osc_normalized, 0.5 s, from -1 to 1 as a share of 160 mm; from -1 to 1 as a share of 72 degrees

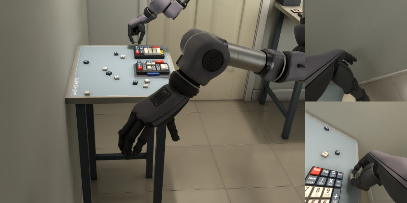R 197 -585 40, 0 0 -100, 80 -59 0, 3, tips 14 33 124, 21 58 125, 5 44 67, -11 40 59, -27 38 54. L 487 386 215, 0 0 -100, -100 0 0, 96, tips 15 12 123, 26 -105 124, 5 -106 125, -16 -106 122, -40 -102 103. Base. Camera 724 992 700, -32 -80 -51, -94 35 4

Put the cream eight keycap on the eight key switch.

[0.064, 0.635, 0.148, -0.002, 0.000, 0.007, 1.00, 0.000, 0.000, 0.000, 0.000, 0.000, 0.000, 0.000, 0.000, -0.021, -0.001, 0.008, -0.013, -0.001, 0.008, -0.014, 0.000, 0.000, 0.000, 0.000, 0.000, 0.000, -1.00, 0.000, 0.000, 0.000, 0.000, 0.000, 0.000, 0.000, 0.000, 0.000, 0.000, 0.000, 0.000, 0.000, 0.000, 0.000, 0.000, 0.000, 0.000]
